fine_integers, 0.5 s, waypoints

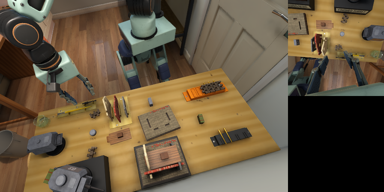R 308 -397 183, 0 1 -100, 14 -99 -1, 64. Base. Camera 677 -258 619, -49 15 -86, 42 90 -8
30830,-39726,18266,-31229,-2275,23,6382,0,0,0

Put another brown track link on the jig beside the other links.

30533,-41301,5567,-31364,-2354,29,6382,-5,-4,0
